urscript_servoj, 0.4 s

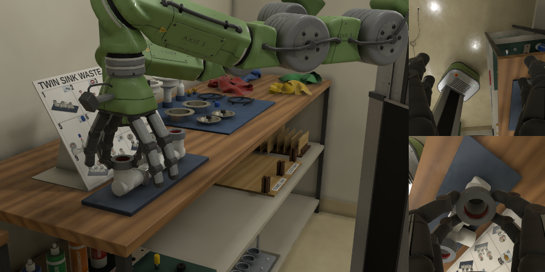R joints -14 49 3 51 134 128 157, 654 -61 98, 0 0 -100, 99 -15 0, 42, tips 19 -30 146, 18 28 146, -18 27 146, -18 -28 146. L joints 7 49 28 32 126 140 -113, 679 270 212, 0 0 -100, 62 -78 0, 126, tips 18 74 147, 18 -74 147, -18 -74 147, -18 74 147. Torso joints 726. Base. Camera 774 990 492, -28 -91 -31, -96 29 0
servoj([-0.2357, 0.8488, 0.0447, 0.8875, 2.3443, 2.2256, 2.7337]) # right
rq_move(170) # right
set_thumb([0.019, -0.030, 0.146]) # right
set_index([0.018, 0.028, 0.146]) # right
set_middle([-0.018, 0.027, 0.146]) # right
set_ring([-0.018, -0.028, 0.146]) # right
servoj([0.1212, 0.8606, 0.4848, 0.5606, 2.1992, 2.4477, -1.9639]) # left
rq_move(0) # left
set_thumb([0.018, 0.074, 0.147]) # left
set_index([0.018, -0.074, 0.147]) # left
set_middle([-0.018, -0.074, 0.147]) # left
set_ring([-0.018, 0.074, 0.147]) # left
set_torso([0.726])
set_base([0.000, 0.000, 0.0000])

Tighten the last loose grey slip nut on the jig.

servoj([-0.2362, 0.8388, 0.0672, 0.8742, 2.3438, 2.2245, 2.4695]) # right
rq_move(154) # right
set_thumb([0.019, -0.034, 0.147]) # right
set_index([0.018, 0.034, 0.146]) # right
set_middle([-0.018, 0.033, 0.146]) # right
set_ring([-0.018, -0.032, 0.146]) # right
servoj([0.1212, 0.8612, 0.4838, 0.5605, 2.1998, 2.4471, -1.9634]) # left
set_base([0.000, 0.000, 0.0003])
